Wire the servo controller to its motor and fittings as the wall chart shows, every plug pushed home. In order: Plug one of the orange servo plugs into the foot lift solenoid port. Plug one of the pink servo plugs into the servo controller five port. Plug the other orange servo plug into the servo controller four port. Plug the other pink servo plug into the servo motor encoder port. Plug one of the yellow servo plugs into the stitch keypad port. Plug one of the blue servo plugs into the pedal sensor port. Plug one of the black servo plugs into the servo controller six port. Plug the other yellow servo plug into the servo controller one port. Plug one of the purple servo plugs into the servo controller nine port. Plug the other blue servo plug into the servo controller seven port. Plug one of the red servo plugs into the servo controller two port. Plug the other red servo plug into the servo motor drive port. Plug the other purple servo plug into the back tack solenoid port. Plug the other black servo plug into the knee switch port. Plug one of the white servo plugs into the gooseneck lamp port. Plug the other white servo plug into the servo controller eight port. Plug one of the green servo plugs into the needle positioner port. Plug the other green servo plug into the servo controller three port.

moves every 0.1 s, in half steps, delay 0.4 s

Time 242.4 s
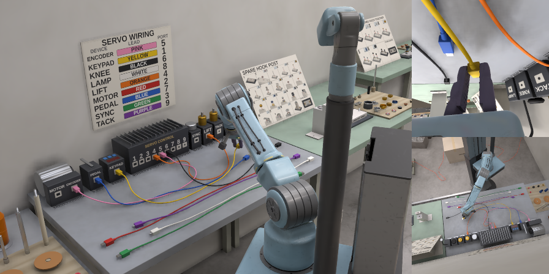C524 R524710694514592537407500536016e517625602

R396500447502446500500
R392500447502446500500
R394500447502448500500
R392500447502450502500
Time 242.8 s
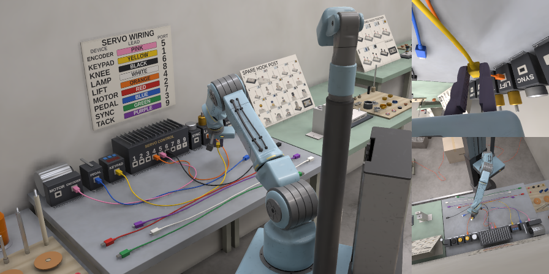C524 R500704682500591541400501499016e513614594

R396500447500454502500
R396500447500458500500
R394502447502468500500
R396502451502478502500
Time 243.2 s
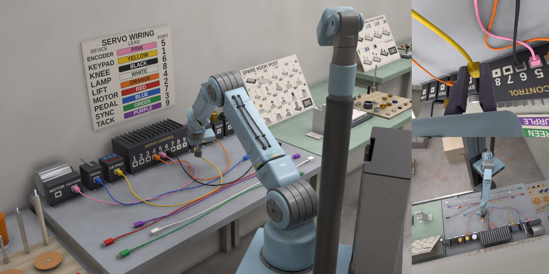C524 R477704670484591539408501460016e511610590

R394502451500488502500
R396506453
R412522466
R430536482
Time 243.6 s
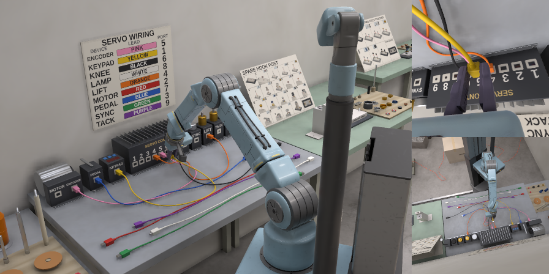C524 R454704659473590534423501436016e507610587

R454534504
R472524516
R488514514
hold
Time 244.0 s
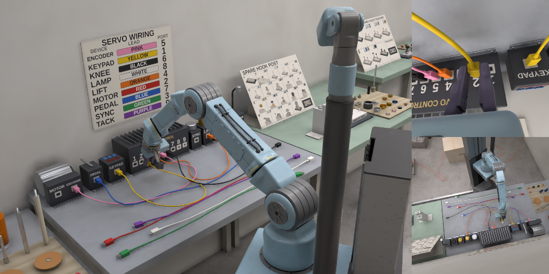C524 R433708650472590533425501433016e493616582

R500498500
hold
hold
hold
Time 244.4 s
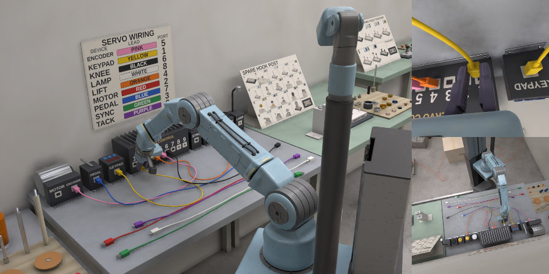C524 R427712653472590533425501434016e488624583

R494500506
R488500514
R488502514498500498500
R490500512
R490500512
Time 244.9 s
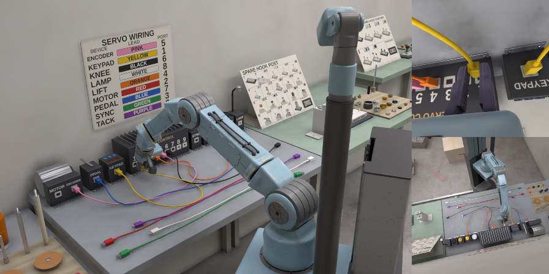C524 R427712653472590533425501434016e488624583

R488500514
R486500518502500502500
R484500518504498504500
R482500522506498504500
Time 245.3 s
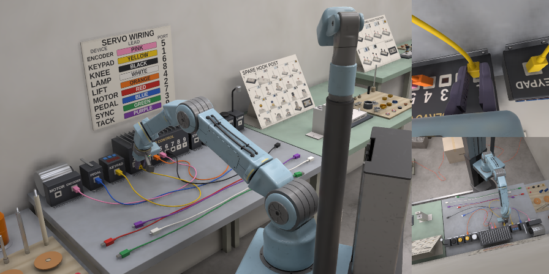C524 R425712655472591532425501434016e487628584

R482500520506500504500
hold
R484500520506498506500
hold
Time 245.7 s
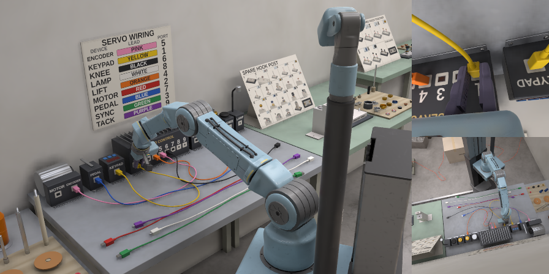C524 R423712657472591532425500434016e486632586

hold
R492500508504498502500
R500500500500500500500
R502500498
R502500498500500500510
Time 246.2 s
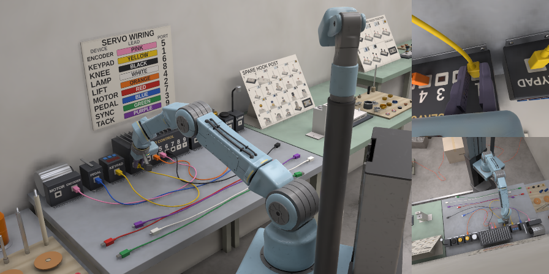C524 R423712657473591532425500434016e486633586

R502500498500500500505
hold
hold
R502496498
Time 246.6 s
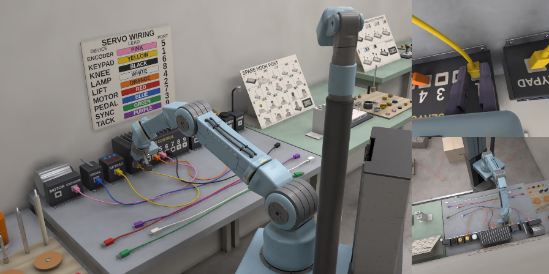C524 R423712657472591532425500434016e486632585

R508478488
R514458472500496500504
R522454442500482500500
R530466416502468502500
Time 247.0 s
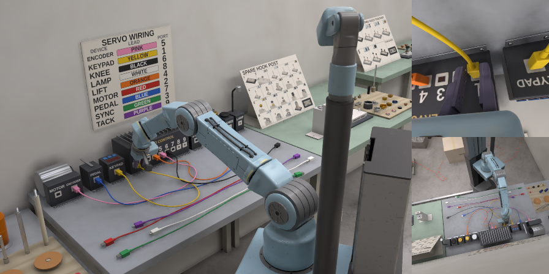C524 R423712657472591532425500434021e486631585

R533478400502456502500
R533490390502448502500
R531498392500444502500
R529500396500442502500
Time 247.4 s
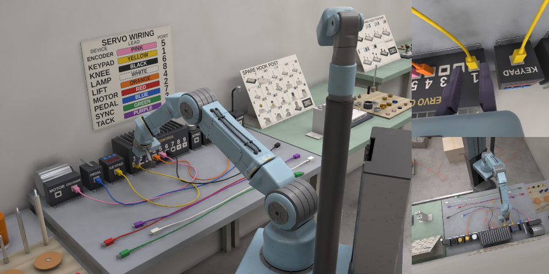C524 R427704648469591529431500428025e490620582

R529500400500440504500
R528502402500442504500
R530502402500442502500
R527502400498442502500
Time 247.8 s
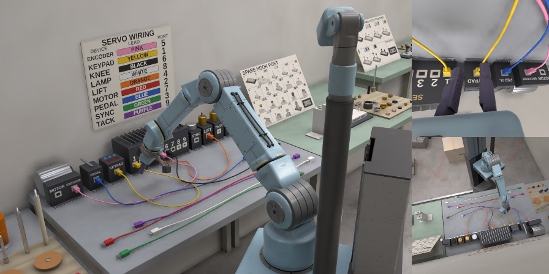C524 R434702624458589516464500407025e504604580

R529502396498440504500
R529506396498442504500
R523514398498448502500
R514524408496458502500
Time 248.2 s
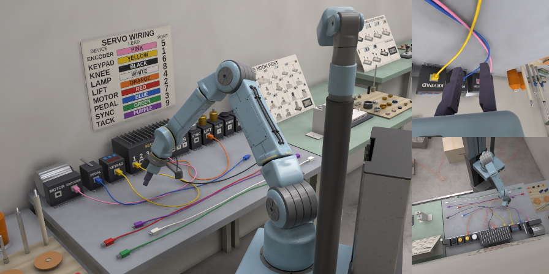C524 R439702605453589500502501400025e518600584

R500534434496470502500
R490536464498482500500
R490528484
R496512496500498500500
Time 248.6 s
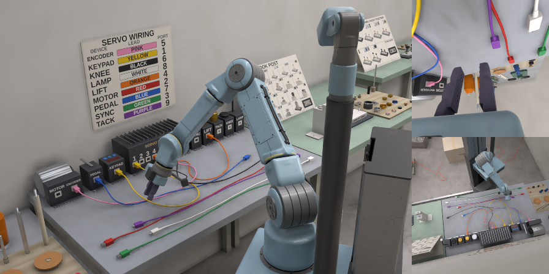C524 R446704580456587478546501411025e526601589

hold
hold
R484524490500506500496
R470548480500512500500
